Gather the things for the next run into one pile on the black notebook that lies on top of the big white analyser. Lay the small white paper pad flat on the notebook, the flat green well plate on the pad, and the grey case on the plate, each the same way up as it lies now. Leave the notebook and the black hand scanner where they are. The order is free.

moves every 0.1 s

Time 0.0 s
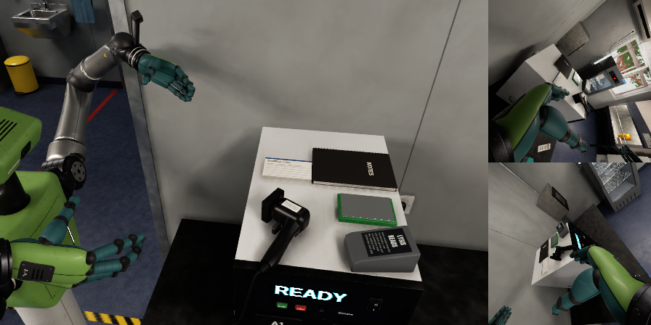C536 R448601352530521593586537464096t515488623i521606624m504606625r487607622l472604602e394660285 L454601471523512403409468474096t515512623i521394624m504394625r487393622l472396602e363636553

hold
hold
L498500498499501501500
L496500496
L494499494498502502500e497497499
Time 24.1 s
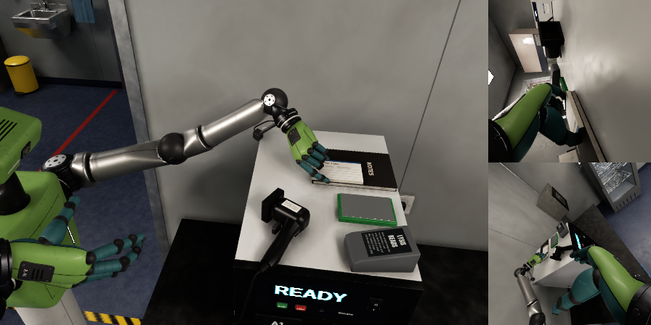C536 R448601352530521593586537464096t515488623i521606624m504606625r487607622l472604602e394660285 L554648445579560487515501599051t512498624i515409626m506455563r489458556l478458551e450657481

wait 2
Lt502487500i501514500
Lt500496500i500505500
Lt500501500i500499500
Lt500501500i500499500
Lt500502500i500498500
Lt500502500i500498500
Lt501506500i500494500m500501502r500501502l500501501
Lt503510499i500490499m500501505r501503503
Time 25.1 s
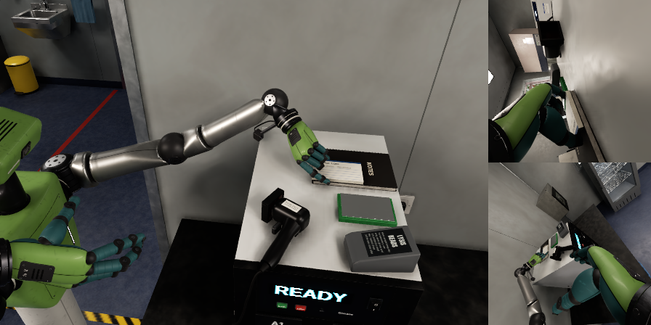C536 R448601352530521593586537464096t515488623i521606624m504606625r487607622l472604602e394660285 L555648445579560488515501599058t511503624i515404625m506455563r489458556l478458551e450657481

Lt505512498i501491499m500502507r500502506l500501504
Lt505511497m500501507r500501504l501503505
Lt505508497m500500506r500500503l501501506
Li500499500r500500502
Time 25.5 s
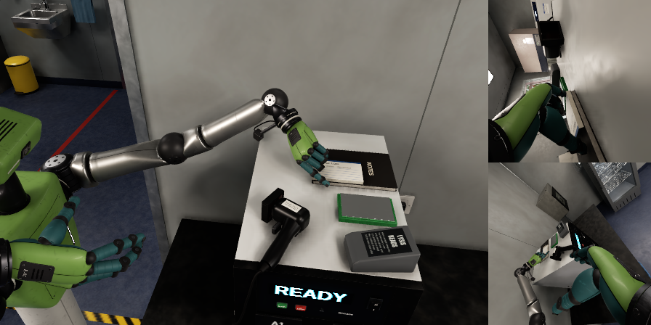C536 R448601352530521593586537464096t515488623i521606624m504606625r487607622l472604602e394660285 L555648445579560488515501599074t514515621i516396624m506457572r490460562l478461556e450657481

Lt505501500r500500502l501499503
Lt503497501r500500502
Lt502495502r500500502l500500501
Lt503495502r500500502
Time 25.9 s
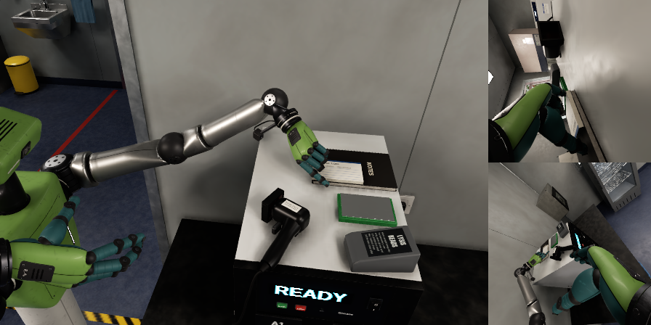C536 R448601352530521593586537464096t515488623i521606624m504606625r487607622l472604602e394660285 L555648446579560488515501599075t515515621i516394624m506456574r490460565l478460559e450657481

Lt502494502
Lt502494502
Lt503494501
Lt503495501
Lt502496500
Lt504497500
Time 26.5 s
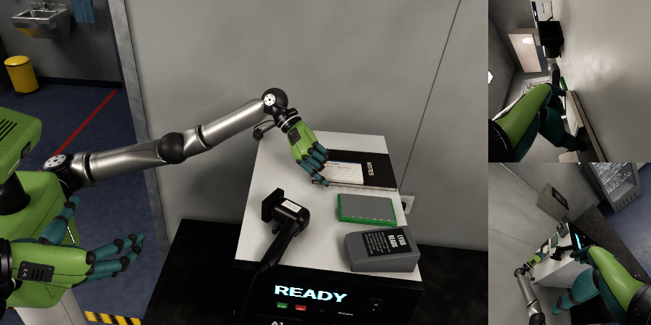C536 R448601352530521593586537464096t515488623i521606624m504606625r487607622l472604602e394660285 L555648446579560488515501599070t514510622i516394624m506456574r490460566l478460559e450657481

Lt500497500
Lt504498501
Lt504498501
Lt505498501
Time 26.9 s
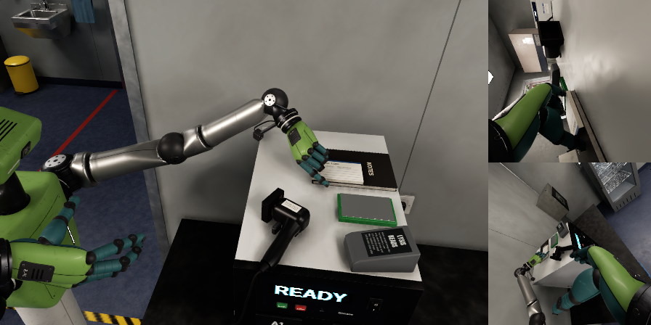C536 R448601352530521593586537464096t515488623i521606624m504606625r487607622l472604602e394660285 L555648445579560488515501599069t514510622i516394624m506456574r490460566l478460559e450657481

Lt503498500
Lt505499501
Lt504499501
Lt500498501
Lt503498500
Lt500498500
Lt505499500
Lt503498501
Lt500498500
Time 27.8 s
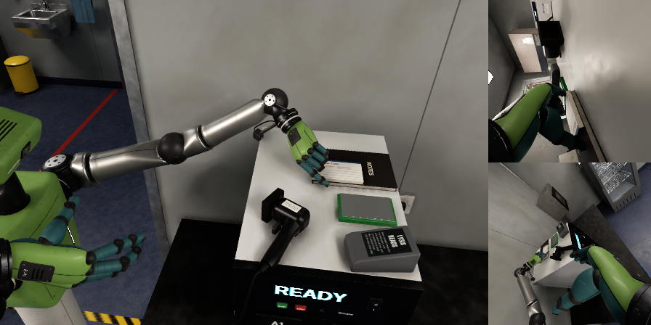C536 R448601352530521593586537464096t515488623i521606624m504606625r487607622l472604602e394660285 L555648445579560488515501599069t514509622i516394624m506456574r490460566l478460559e450657481

Lt503498501
Lt503499500
Lt505499501
Lt504499501
Lt500498500
Lt503499500
Lt500498500
Lt504499501
Lt505499501
hold
Lt502498500
Lt504499500
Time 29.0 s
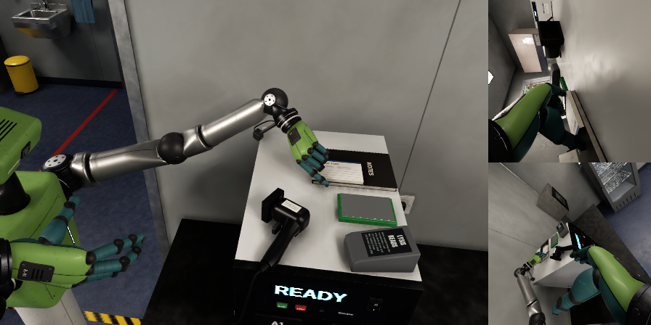C536 R448601352530521593586537464096t515488623i521606624m504606625r487607622l472604602e394660285 L555648445579560488515501599069t514510623i516394624m506456574r490460566l478460559e450657481

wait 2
Lt502498500
Lt504498500
Lt500498500
Lt504499501
Lt503499501
Lt503499501
hold
Lt500498500
Lt504499500
Lt500498500
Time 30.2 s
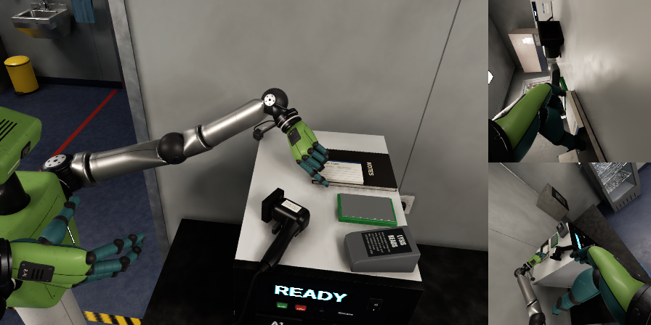C536 R448601352530521593586537464096t515488623i521606624m504606625r487607622l472604602e394660285 L555648445579560488515501599069t514509622i516394624m506456574r490460566l478460559e450657481

Lt504499500
Lt503499500
Lt505499501
hold
Lt500498501
Lt504499500
Lt505499500
Lt503499500
Lt500498500
Lt503499500
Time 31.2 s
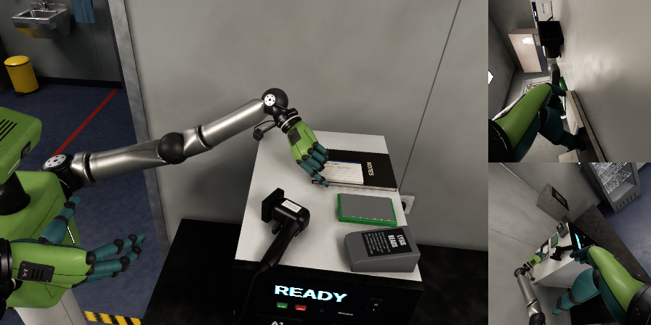C536 R448601352530521593586537464096t515488623i521606624m504606625r487607622l472604602e394660285 L555648445579560488515501599069t514509622i516394624m506456574r490460566l478460559e450657481

Lt505499501
Lt505499501
hold
L500499499
L500491496t500498500
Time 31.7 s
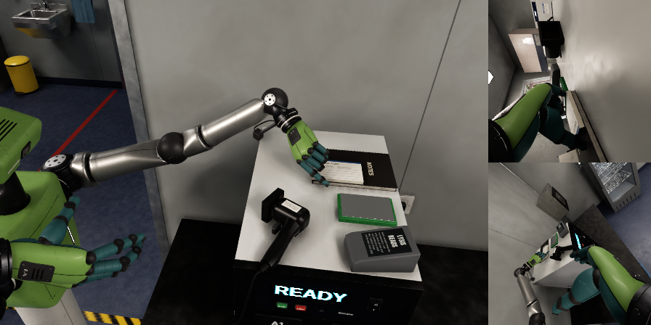C536 R448601353530521593586537464096t515488623i521606624m504606625r487607622l472604602e394660285 L555648445579560488515501599069t516510623i516394624m506456574r490460566l478460559e450657481

L500483489500498499500t503499500
L499478476500496497500t500501500
L499480464500494497500t498503500
L500487457500493497500t497503500
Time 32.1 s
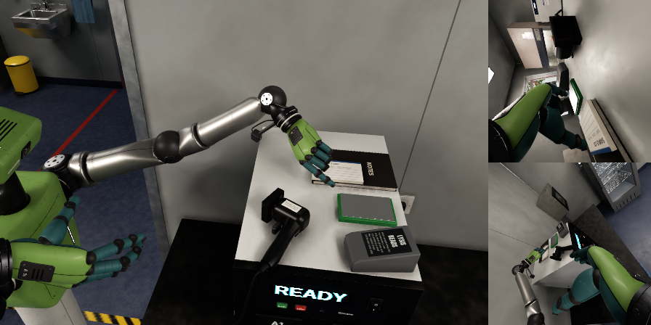C536 R448601352530521593586537464096t515488623i521606624m504606625r487607622l472604602e394660285 L554639434581558493508501600070t515510623i516394624m506456574r490460566l478460559e449651475

L501492453500492496500t499502500
L503500453500492496500t502502500
L505505458500493497500t501501500
L507510471500495498500e497498484
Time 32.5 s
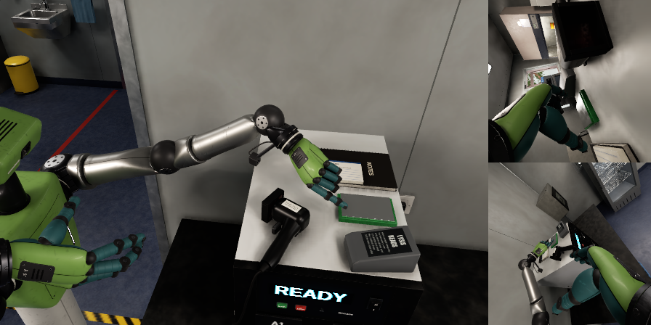C536 R448601352530521593586537464096t515488623i521606624m504606625r487607622l472604602e394660285 L556640415584554502497500600072t516512623i516394624m506456574r490460566l478460559e449652464

L507510484500497498500e498498492
L504507495
hold
hold
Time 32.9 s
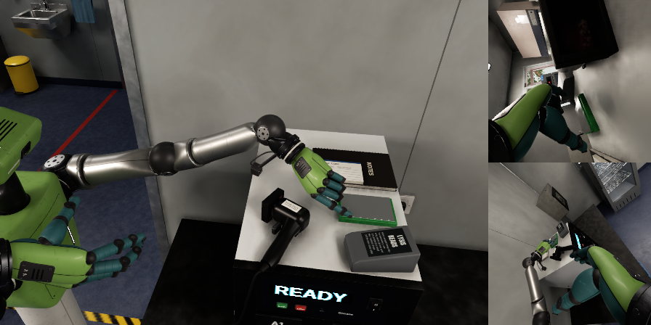C536 R448601352530521593586537464096t515488623i521606624m504606625r487607622l472604602e394660285 L557642413585553504495500600072t515512623i516394624m506456574r490460566l478460559e448652462

hold
hold
hold
hold
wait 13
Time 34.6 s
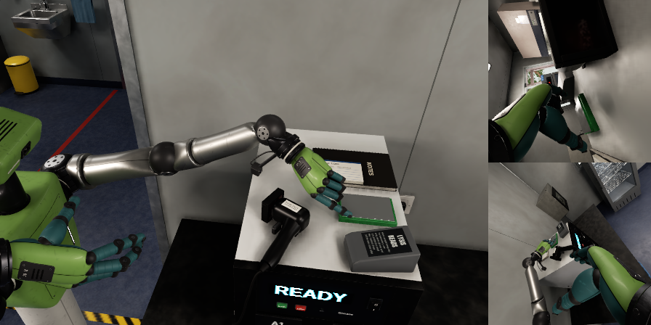C536 R448601352530521593586537464096t515488623i521606624m504606625r487607622l472604602e394660285 L557642413585553504495500600072t515512623i516394624m506456574r490460566l478460559e448652462

hold
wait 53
L504507501500502501500
L507514502499504501500
L507516502499504500500
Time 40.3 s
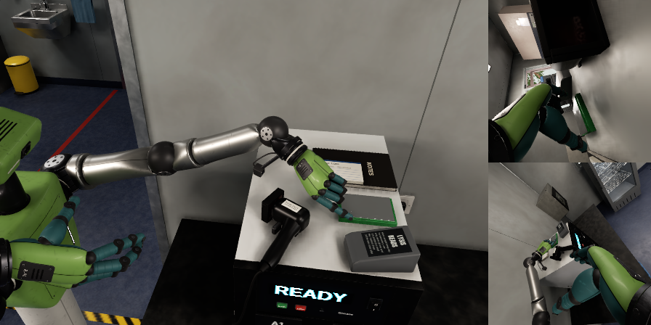C536 R448601352530521593586537464096t515488623i521606624m504606625r487607622l472604602e394660285 L559645413584554501498501600072t515512623i516394624m506456574r490460566l478460559e448651461

L506516502e503506506
L504513501500501500500
L502511500
hold
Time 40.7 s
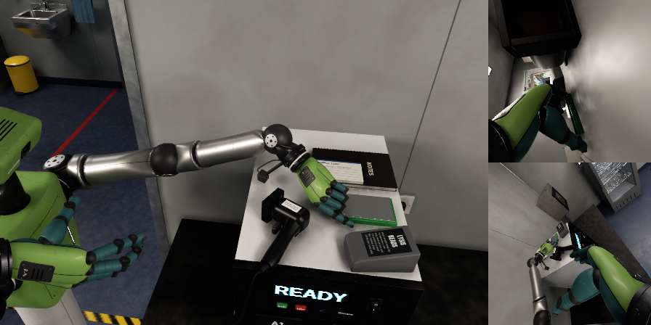C536 R448601352530521593586537464096t515488623i521606624m504606625r487607622l472604602e394660285 L561651413585553499501501600072t515512623i516394624m506456574r490460566l478460559e449654462

hold
hold
Lt500489502i499510502
Lt500484502i499516502
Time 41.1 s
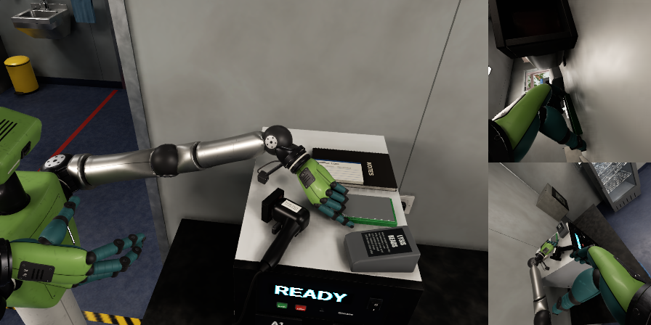C536 R448601352530521593586537464096t515488623i521606624m504606625r487607622l472604602e394660285 L561651413584553499501501600064t514507624i515400625m506456574r490460566l478460559e449655463

L500501500t501485501i500515501
Lt501496501i500503501
Lt501487502i501513502m500500498r500499498l501500498
Lt502477502i502525502m500500497r500500497
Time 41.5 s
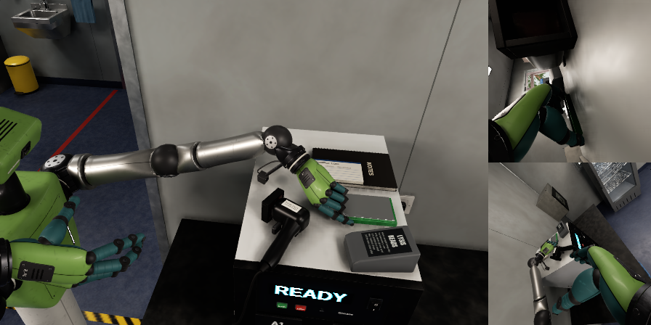C536 R448601352530521593586537464096t515488623i521606624m504606625r487607622l472604602e394660285 L561651413585553499501501600057t514502625i515404626m506456573r490460564l479460558e449655463

Lt502474501i502528501m500500497r500500497l501500497
Lt502473500i501528500m500500497r500500497
Li501528500m500500497r500500497l500500498
Lm500500497r500500497l500500498
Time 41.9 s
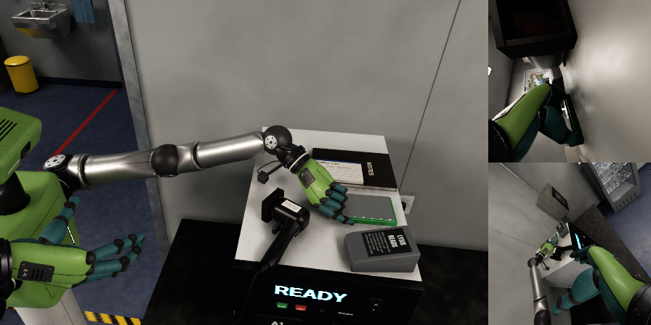C536 R448601352530521593586537464096t515488623i521606624m504606625r487607622l472604602e394660285 L561651413585553499501501600055t514500625i514405626m506456569r490460561l479460555e449655463

Lm500500497r500500497l500499498
L499495501
L497486503m500500497r500499498l500499498
L494476511
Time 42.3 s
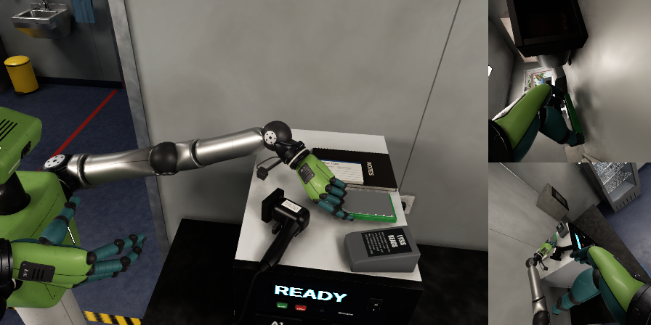C536 R448601352530521593586537464096t515488623i521606624m504606625r487607622l472604602e394660285 L560647414584554499501501600055t515500625i514405626m506456565r490459558l478459553e449653463

L493471522500501500500
L492474535m500499498r500499498l500499498e500491530
L488482542500501500500
L486495546500502500500
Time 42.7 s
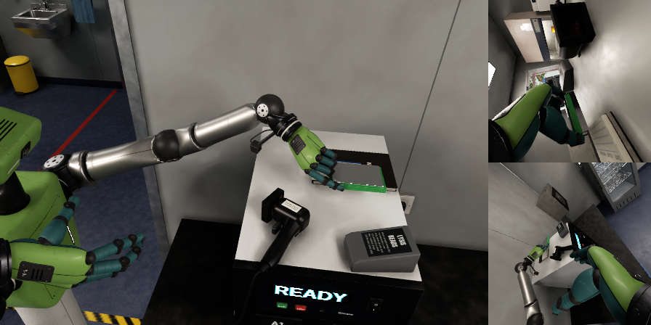C536 R448601353530521593586537464096t515488623i521606624m504606625r487607622l472604602e394660285 L555638430585553498502501600055t515500625i514405626m506455563r490458556l478458551e449651475

L486500546r499498499
L487503540500501501500
L490504530500501501500
L494504519
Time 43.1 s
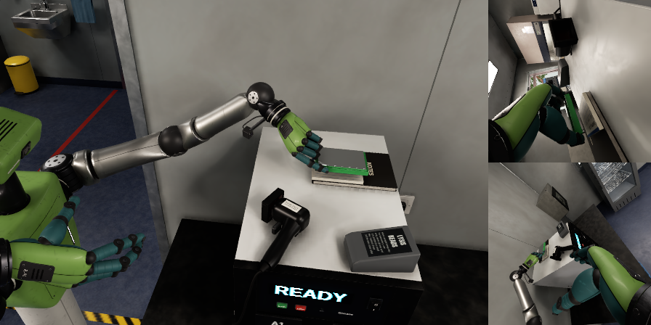C536 R448601352530521593586537464096t515488623i521606624m504606625r487607622l472604602e394660285 L550639445584553496504501600056t515500625i514405626m506455563r490457555l478458551e449658493

L498502508
L499501501t500475500i502528500
hold
L500500501
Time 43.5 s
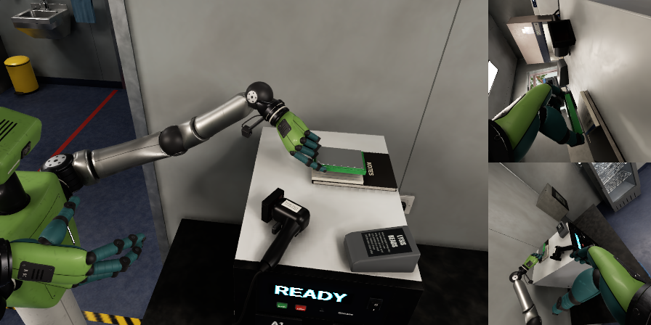C536 R448601352530521593586537464096t515488623i521606624m504606625r487607622l472604602e394660285 L550639446584554496504501600056t514501625i515405626m506455563r490457555l478458551e449660495

hold
hold
L499506500
L498512500
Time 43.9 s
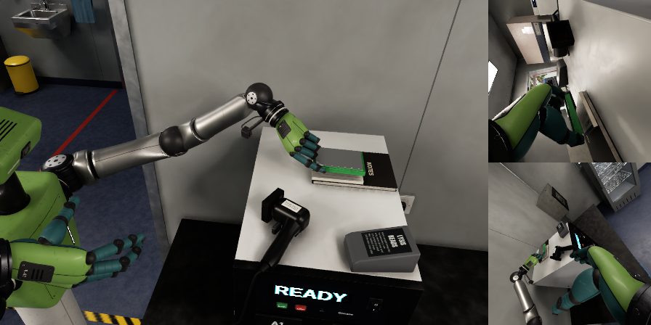C536 R448601352530521593586537464096t515488623i521606624m504606625r487607622l472604602e394660285 L550641447584554496504501600056t514501625i515405626m506455563r490457555l478458551e449660496

L499514500
L500512499
L501510499
L502507500
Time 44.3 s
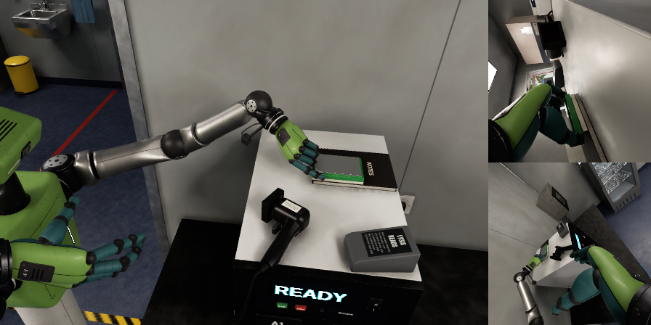C536 R448601352530521593586537464096t515488623i521606624m504606625r487607622l472604602e394660285 L550646446584554496504501600056t514501625i515405626m506455563r490457555l478458551e449665498

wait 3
Lt500487501i501514501
L501500500t501500500i500501500
Lt500501500i500499500
Lt500501500i500499500
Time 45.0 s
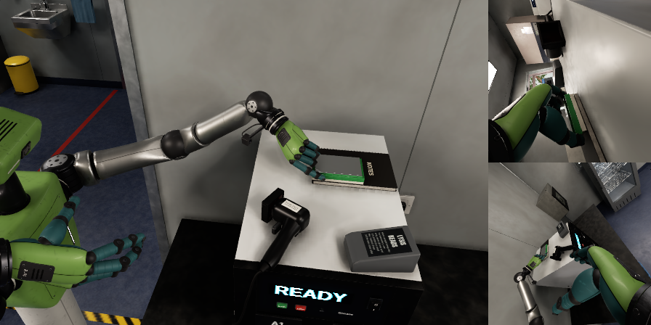C536 R448601352530521593586537464096t515488623i521606624m504606625r487607622l472604602e394660285 L550646446584554496504501600059t514503624i514403625m506455563r490457555l478458551e449665498

Lt500501500i500499500
Lt500502500i500498500
Lt501509499i501492499m500501504r500502504l500501503
Lm500502507
Lm500502507r500502507l501502506
Lm500500506l500501503
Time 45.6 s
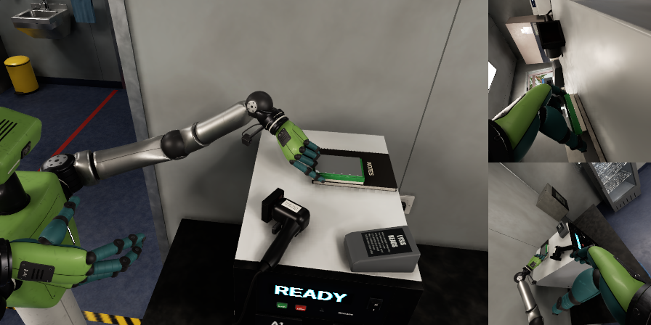C536 R448601352530521593586537464096t515488623i521606624m504606625r487607622l472604602e394660285 L550646446584554496504501600071t515512623i515395624m506457569r490459560l478460554e449665498

Lm500499504r500500504l500500503
Lm500499503r500500502l500500502
Lr500500502
Lm500500501r500500502
Ll501500501
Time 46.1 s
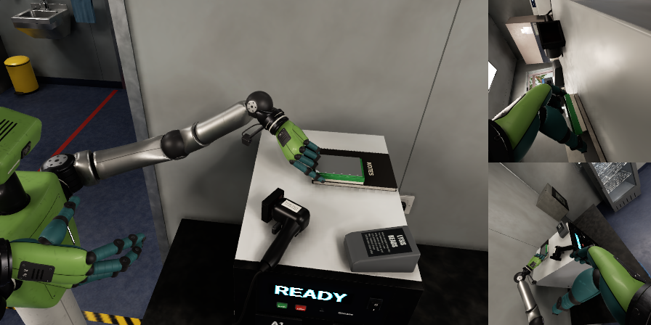C536 R448601352530521593586537464096t515488623i521606624m504606625r487607622l472604602e394660285 L550646446584554496504501600072t515513623i515395624m506457574r490459566l478460559e449665498

hold
hold
Ll500501501
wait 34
R505499501497499498500 L493493502
R510498502494497495500 L485484504500499499500
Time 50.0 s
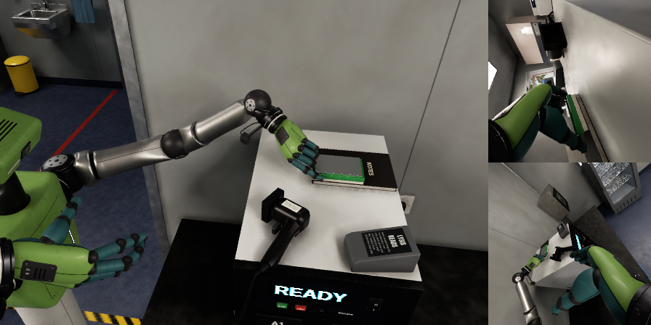C536 R450601352529523593587534464096t515488623i521606624m504606625r487607622l472604602e395660285 L548643447585553497503501600072t515513623i515395624m506457574r490459566l478461560e449665498

R514499505491495493500 L478473507499499499500
R518502505489495491500 L474466509498499499500
R521504505488494489500 L473460510498499499500
R521504506487494489500 L473457511497498499500
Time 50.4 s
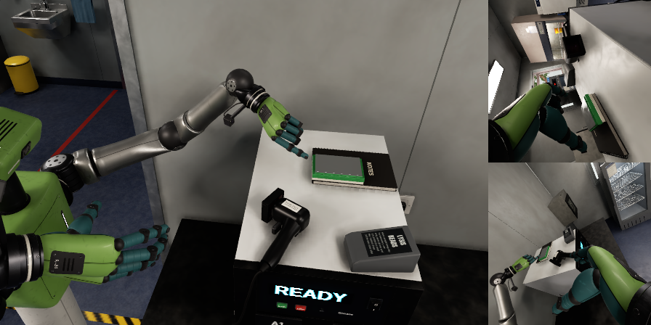C536 R457602355525535590594515468096t515488623i521606624m504606625r487607622l472604602e400660288 L537628451586552497502504600072t515513623i515395624m506457574r490459566l478461560e446661504

R521505506486494489500 L475455512496498499500
R521506506486494489500 L476455513496498499500
R521506506487494489500 L478456513496498498500
R521506506487494489500 L479456512496498498500
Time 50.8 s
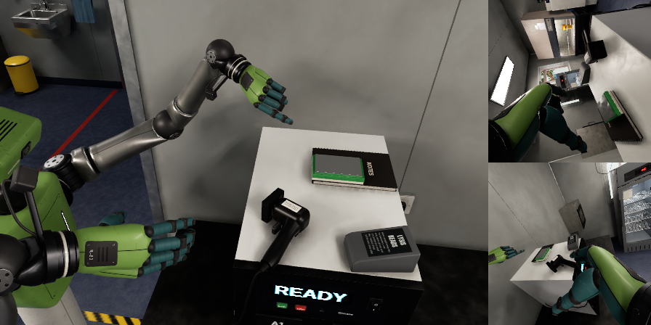C536 R467605357524549584597493476096t515488623i521606624m504606625r487607622l472604602e405660291 L527608457587549496499510599072t515513623i515395624m506457574r490459566l478461560e443652507

R521506506487494489500 L479455513496497498500
R521507506487494489500 L479454513496497498500
R521506506487494489500 L480454513495497498500e487471499
R520506506487494489500 L481454513495497498500
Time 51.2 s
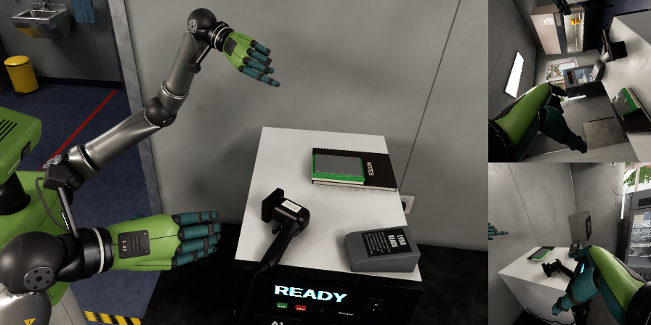C536 R476608359526561575596473489096t515488623i521606624m504606625r487607622l472604602e410661294 L518588462588546497495517598072t515513623i515395624m506457574r490459566l478461560e439640507

R520507507487494489500 L481455513496497497500
R520508506487494489500 L483459512496498497500
R521508506487494489500 L486466510496498498500
R521507506487494489500 L490475507
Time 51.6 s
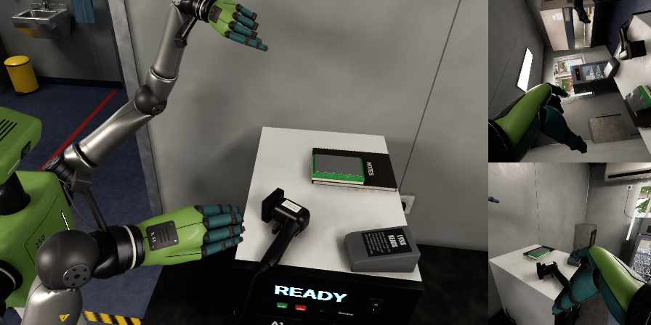C536 R485612362530571564590457505096t515488623i521606624m504606625r487607622l472604602e415662298 L511572467590544497492523597072t515513623i515395624m506457574r490459566l478461560e433629504

R521507507487494489500 L495487504499499499500
R521508507487494489500e507499507 L499496501
R520508507487494489500
R519508506487494489500
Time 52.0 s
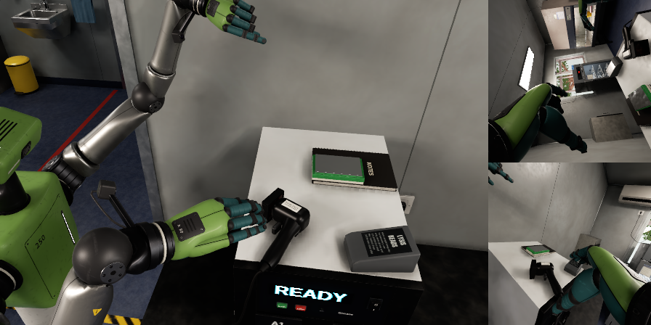C536 R494615364537577552581446523096t515488623i521606624m504606625r487607622l472604602e419662301 L510569468590543497492524597072t515513623i515395624m506457574r490459566l478461560e431626503

R520508506487494489500
R521508507486494489500
R520509507487494489500
R519509506487494489500
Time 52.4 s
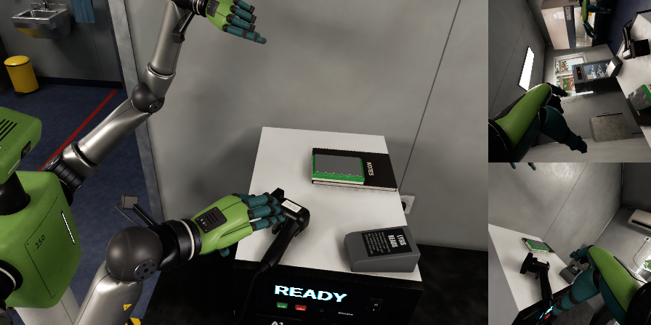C536 R504619366546580540568440542096t515488623i521606624m504606625r487607622l472604602e423662306 L510570468590543497492524597072t515513623i515395624m506457574r490459566l478461560e431626503

R520509506487494489500
R520508506487494489500
R520509507486494489500
R520509506486493489500
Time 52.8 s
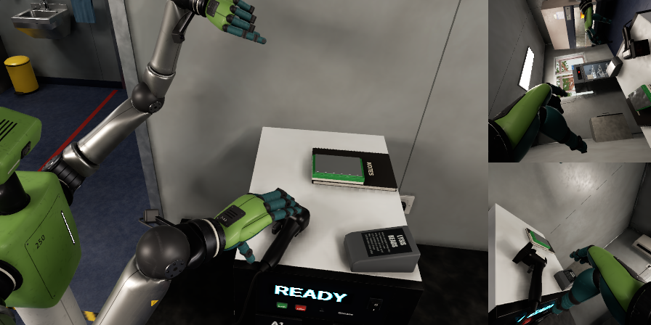C536 R513623369556578528553441560096t515488623i521606624m504606625r487607622l472604602e427663311 L510570468590543497492523597072t515513623i515395624m506457574r490459566l478461560e431626503

R520509506487493489500
R520509506487494489500
R520510507487494489500
R519509506487494489500
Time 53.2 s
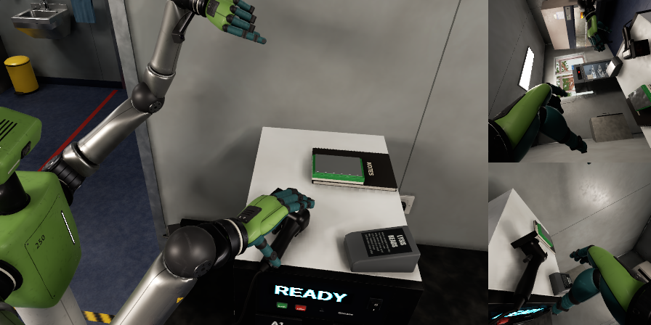C536 R522627371566573519537447576096t515488623i521606624m504606625r487607622l472604602e431664316 L510570468590543497492523597072t515513623i515395624m506457574r490459566l478461560e431626503

R519510506487494489500
R520510506486494489500
R520510506486494489500
R520509506487494489500
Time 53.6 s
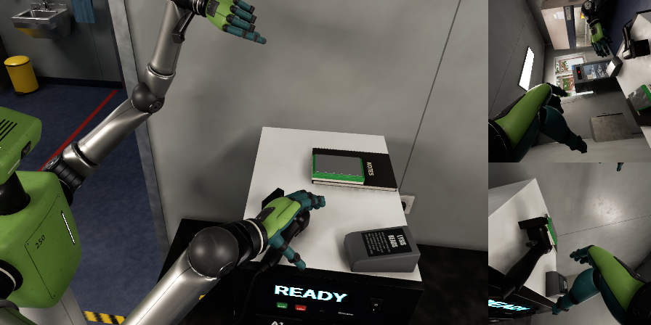C536 R531631373576564511522459589096t515488623i521606624m504606625r487607622l472604602e434664321 L510570468590543497492524597072t515513623i515395624m506457574r490459566l478461560e431626503

R520510505487494489500
R520510506486493489500
R520510506487493489500
R520510506487494489500
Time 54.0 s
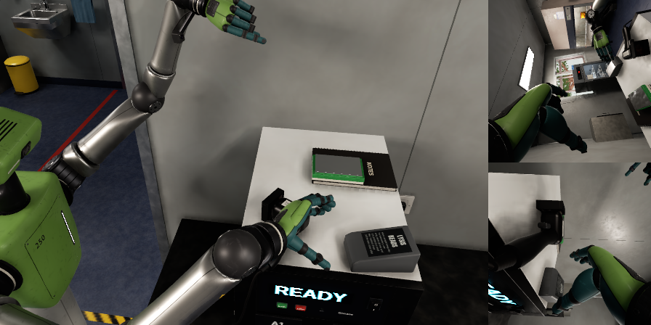C536 R541635376585553507507475597096t515488623i521606624m504606625r487607622l472604602e437664328 L510570468590543497492524597072t515513623i515395624m506457574r490459566l478461560e431626503

R519510505487494489500
R519509505487494489500
R515507503490496492500
R510505503493497494500
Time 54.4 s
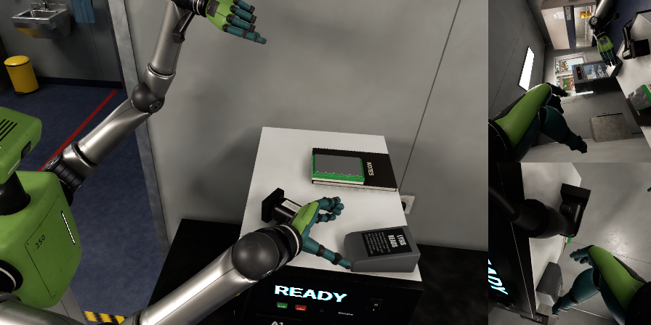C536 R548638377591542506497492600096t515488623i521606624m504606625r487607622l472604602e440664334 L510570468590543497492524597072t515513623i515395624m506457574r490459566l478461560e431626503

R505503501
R502501501499499499500
hold
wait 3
Rm500499500
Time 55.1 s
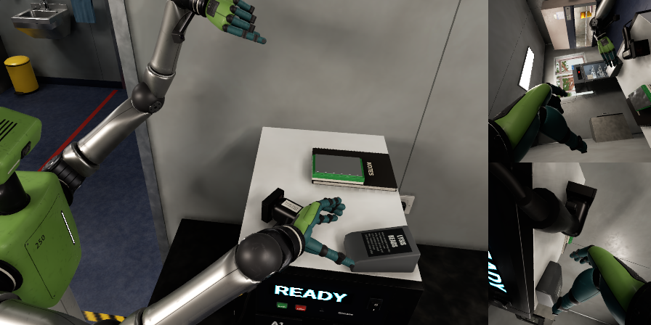C536 R549638378591540506496494600096t515488623i521606624m504606625r487607622l472604602e440664335 L510570468590543497492524597072t515513623i515395624m506457574r490459566l478461560e431626503

Ri498500500m500485500r500492501l500499501
Ri496500500m500453485r500462496l502480507
Ri495500500m501445465r502437471l505448498
Rm502459453r502448450l507438471
